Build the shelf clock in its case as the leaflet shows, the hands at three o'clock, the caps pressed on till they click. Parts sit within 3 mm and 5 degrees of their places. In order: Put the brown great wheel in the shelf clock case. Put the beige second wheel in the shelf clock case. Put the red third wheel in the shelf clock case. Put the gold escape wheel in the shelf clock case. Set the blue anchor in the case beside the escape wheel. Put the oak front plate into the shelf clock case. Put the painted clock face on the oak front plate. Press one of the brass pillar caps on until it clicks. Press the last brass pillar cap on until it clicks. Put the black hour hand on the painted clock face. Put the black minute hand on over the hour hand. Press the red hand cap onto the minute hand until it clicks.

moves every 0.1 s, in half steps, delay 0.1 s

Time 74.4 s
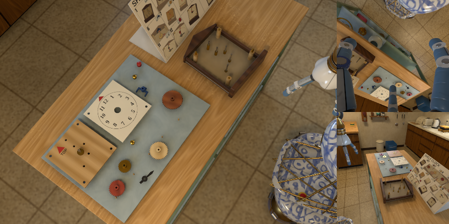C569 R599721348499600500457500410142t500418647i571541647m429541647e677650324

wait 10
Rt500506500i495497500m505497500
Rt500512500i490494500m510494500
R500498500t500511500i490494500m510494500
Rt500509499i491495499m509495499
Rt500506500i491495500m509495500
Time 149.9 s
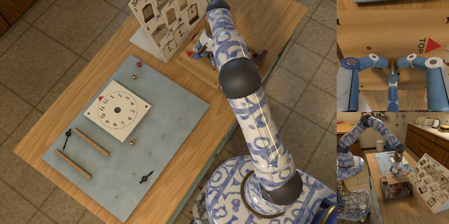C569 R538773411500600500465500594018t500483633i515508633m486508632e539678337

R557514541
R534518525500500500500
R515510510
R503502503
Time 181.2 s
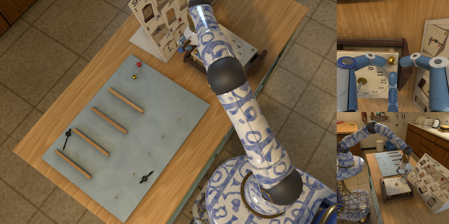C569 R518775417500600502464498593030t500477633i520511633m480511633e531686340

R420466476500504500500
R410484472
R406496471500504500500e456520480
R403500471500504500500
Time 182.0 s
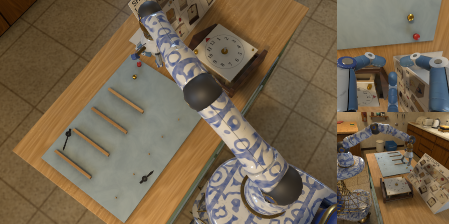C569 R477771405500600501470499595030t500477633i520511633m480511633e516695334

R412530474502504501500
R422548477499504502500
R448568487
R474578493
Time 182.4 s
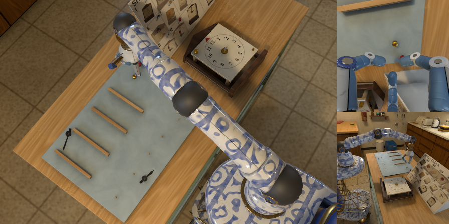C569 R461781400500600501472499596030t500477633i520512633m480511633e509709335

R490564496
R497544500
R502522501502500501500
hold
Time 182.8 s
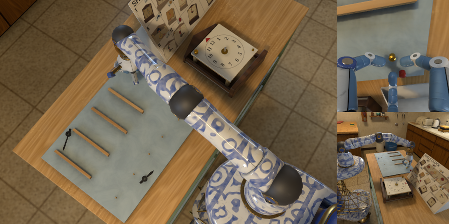C569 R460792400500600501472499596030t500477633i520511633m480511633e508713336

hold
hold
hold
R500514500
R501530498501500498500
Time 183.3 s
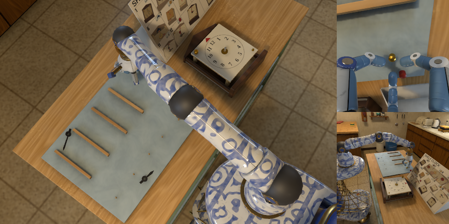C569 R460792400499600501472499596030t500477633i520512633m480511633e508714336

R501532498
R500526500
R500516500
hold
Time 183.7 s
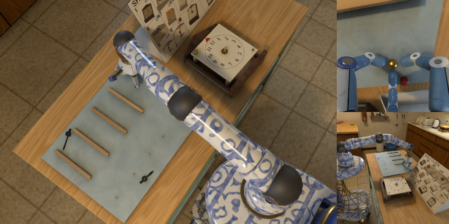C569 R460799400500600502472498596030t500477633i520511633m480511633e507716336

hold
hold
R500500500t500503500i497498500m503499500
Rt500506500i496497500m504497500
Ri496497500m504497500
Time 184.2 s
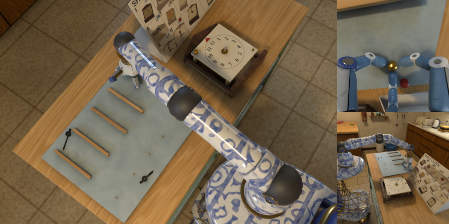C569 R460799400500600502472498596025t500480633i518510633m482510633e507716336

Rt500504500i495497500m504497500
Rt500503500i495498500m505498500
Rt500503500i495498500m505498500
Rt500504500i495497500m505498500
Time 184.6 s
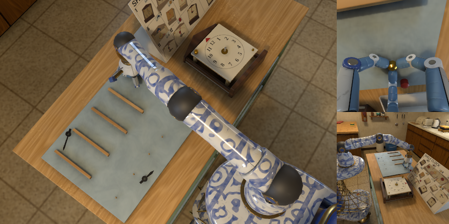C569 R460799400500600502472498596014t500484633i512507633m487507633e507716336

Rt500500499i499499499m501499499
Rt500503497i494497495m506496495
Rt500507495i489494491m511494491
Rt500509494i487493490m513493490
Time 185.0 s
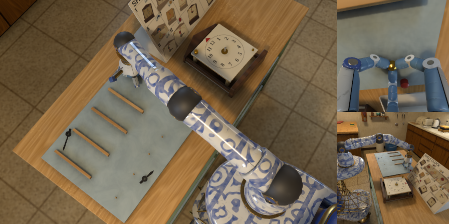C569 R460799400500600502472498596011t500485632i511506632m489506632e507716336

Ri488493491
hold
hold
R500490500
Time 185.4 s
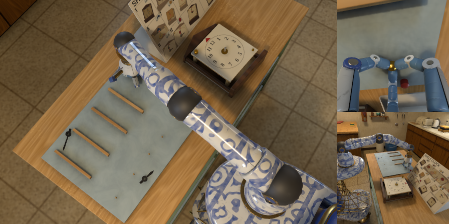C569 R460799400500600502472498596010t500485631i511506632m489506632e507716336

R500478500
R500460500
R503442500
R511422502
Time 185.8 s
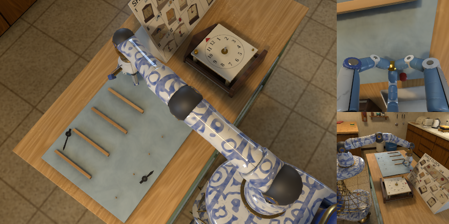C569 R460790400500600502472498596010t500485631i511506632m489506632e508712335

R526410504
R550418509
R573434513498502499500e524434484
R590456515498504499500e529436485
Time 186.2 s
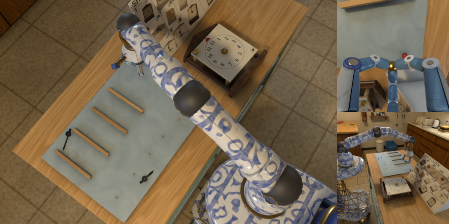C569 R471773402500600502473498596010t500485631i511506632m489506632e513698332

R599474517500506500500
R605488520500506500500
R605496520498504499500
R605500520498504499500
